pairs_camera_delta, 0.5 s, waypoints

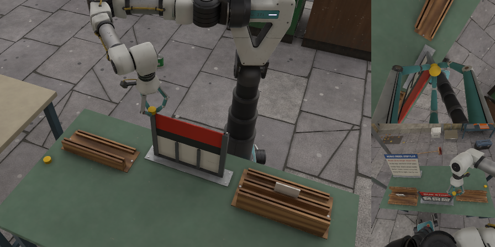R -129 -46 1347, 0 56 83, 38 -77 52, 23, tips 0 -14 197, 18 10 199, -15 13 198. Base. Camera 1223, 0 -68 -73

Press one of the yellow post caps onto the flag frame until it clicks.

position x=+0 y=-3 z=-1 rotation rx=+0.4 ry=+0.0 rz=-0.2 grip=-15 thumb thumb_x=+0 thumb_y=+23 thumb_z=-8 index index_x=-35 index_y=-19 index_z=-17 middle middle_x=+33 middle_y=-21 middle_z=-16 | base forward=+0 left=+0 turn_left=+0.0
